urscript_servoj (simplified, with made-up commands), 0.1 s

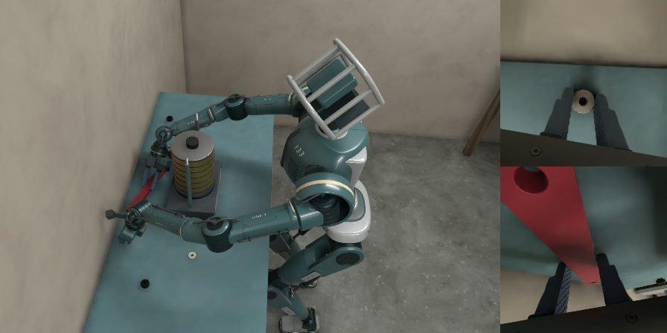R joints 71 16 -90 36 -53 49 -72, 659 -75 17, 24 65 -72, -94 34 0, 31. L joints 78 19 -99 47 79 -49 24, 692 172 17, 43 -8 -90, -18 -98 0, 25. Torso joints 324. Base. Camera 265 1007 1353, 0 -67 -74, -100 -6 5
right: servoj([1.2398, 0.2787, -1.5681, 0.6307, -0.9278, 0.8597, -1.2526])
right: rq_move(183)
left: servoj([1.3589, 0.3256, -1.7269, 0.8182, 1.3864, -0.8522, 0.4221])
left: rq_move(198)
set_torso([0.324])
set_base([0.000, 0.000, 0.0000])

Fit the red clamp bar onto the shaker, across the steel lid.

right: servoj([1.2390, 0.2809, -1.5688, 0.6354, -0.9287, 0.8571, -1.2514])
right: rq_move(255)
left: rq_move(254)
